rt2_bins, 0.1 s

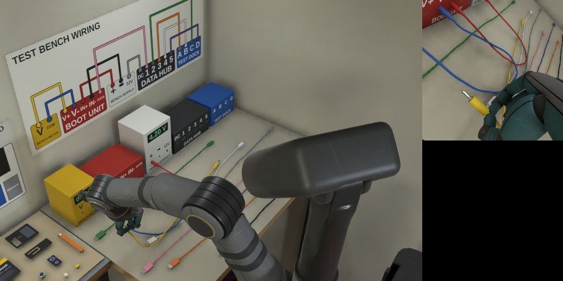R 479 -3 76, 8 20 -98, -4 -98 -21, 0, tips 15 33 89, 16 44 91, 6 37 53. Base. Camera -172 526 995, 47 -64 -61, -80 -61 2

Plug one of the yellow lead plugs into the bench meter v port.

0 135 128 127 128 128 128 255 128 128 128 128 128 128 128 128 128 128 128 128
